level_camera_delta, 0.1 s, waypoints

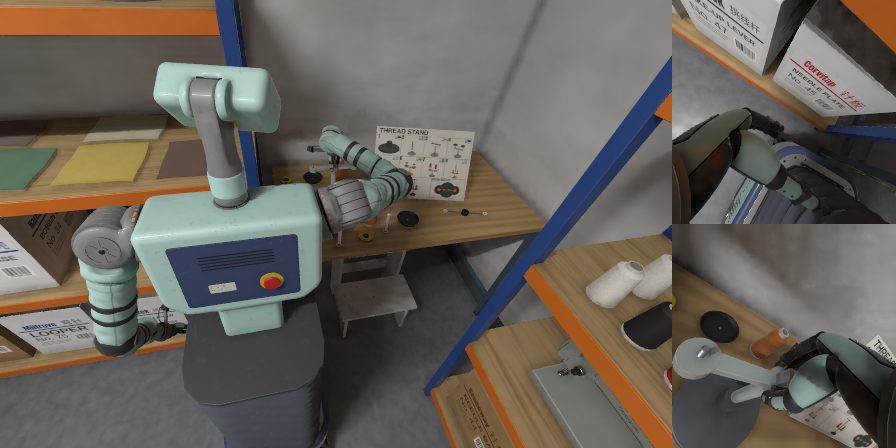R 31 726 1061, 3 100 0, 25 -1 97, 28, tips 14 18 105, 18 58 106, 3 59 105. L -469 1152 567, 87 43 25, 50 -81 -32, 81, tips 13 10 103, 18 -89 104, 3 -89 105. Base. Camera 1657, 4 70 71, 100 -6 0

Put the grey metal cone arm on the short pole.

R500500500500500500502t500500500i500502500m500502500 L501500500500500500500 B500500500
